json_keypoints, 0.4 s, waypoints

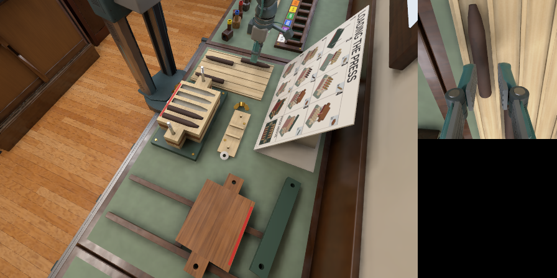R 661 -22 59, -2 -1 -100, 16 -99 0, 23. Base. Camera 902 -627 580, -30 34 -89, 81 59 -4
{"arm": {"points": [662.9, -21.2, 178.8, 657.6, -0.5, 58.7, 664.6, -43.4, 58.9]}, "base": [0.0, 0.0, 0.000]}

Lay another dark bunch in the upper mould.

{"arm": {"points": [665.5, -12.4, 149.8, 659.5, 8.6, 29.8, 669.1, -33.8, 29.7]}, "base": [-0.1, 0.2, 0.000]}
